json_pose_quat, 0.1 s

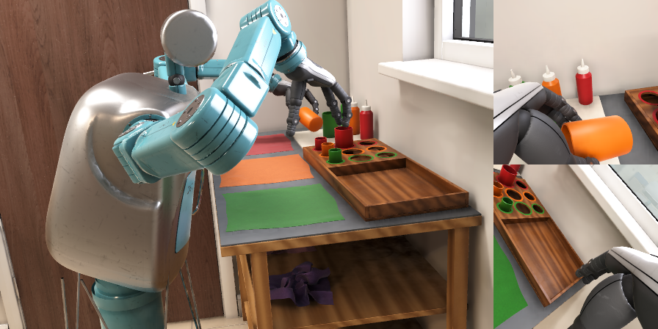R 480 -180 218, 0 0 -100, 87 50 0, 96, tips 15 -12 123, 21 106 124, 4 106 125. L 498 496 102, 26 -50 -82, -91 -42 -3, 45, tips 15 -17 124, 21 -77 125, 3 -76 125. Base. Camera 405 -1194 442, -6 96 -28, 100 4 -9
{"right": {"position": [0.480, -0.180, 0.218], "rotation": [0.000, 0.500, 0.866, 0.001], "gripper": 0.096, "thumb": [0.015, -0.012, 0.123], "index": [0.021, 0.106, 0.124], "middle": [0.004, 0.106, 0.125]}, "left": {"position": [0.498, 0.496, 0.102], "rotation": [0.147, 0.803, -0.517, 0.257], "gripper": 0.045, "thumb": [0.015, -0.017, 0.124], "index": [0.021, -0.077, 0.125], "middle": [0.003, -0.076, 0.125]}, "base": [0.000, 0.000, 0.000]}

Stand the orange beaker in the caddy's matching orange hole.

{"left": {"position": [0.501, 0.483, 0.115], "rotation": [0.119, 0.792, -0.562, 0.208], "gripper": 0.030, "thumb": [0.016, -0.037, 0.120], "index": [0.020, -0.062, 0.122], "middle": [0.004, -0.069, 0.123]}}
